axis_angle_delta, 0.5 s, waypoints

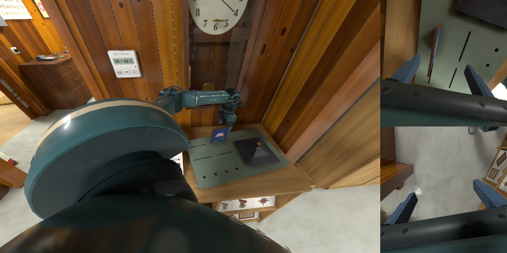R 229 -542 1137, 0 0 -100, 0 100 0, 110. L 526 445 922, 1 4 -100, -28 -96 -4, 86. Base. Head 59 41. Camera 73 72 1416, 39 64 -66, 86 -52 0

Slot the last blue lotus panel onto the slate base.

right position: 0.0 0.0 0.0
left position: 0.0 0.3 -4.5; rotation: 0.08 -0.05 -1.00 0.5
base: 0.0 0.0 0.0
head: -0.2 0.0
